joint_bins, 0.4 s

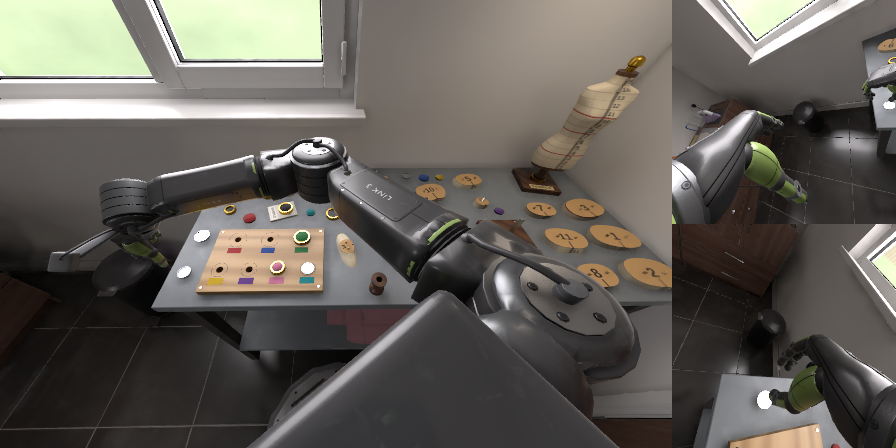R joints 86 1 -91 74 -120 61 -130, 544 140 87, 0 1 -100, 86 51 0, 38, tips 15 20 125, 23 73 125, 6 73 126, -10 40 66, -21 39 60. L joints 114 76 -70 99 88 -98 22, 424 419 361, 0 0 -100, -100 0 0, 96, tips 15 12 123, 21 -106 124, 4 -106 125, -13 -107 122, -28 -104 102. Torso joints 317. Base. Head -35 49. Camera 86 -41 522, 53 -38 -76, -57 -82 0

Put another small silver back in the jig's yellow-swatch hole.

120 145 120 150 115 122 139 101 128 128 128 128 128 128 128 128 128 128 128 128 128 128 128 128 128 128 128 128 128 128 255 128 128 128 128 128 128 128 128 128 128 128 128 128 128 128 128 128 128 128 128 128
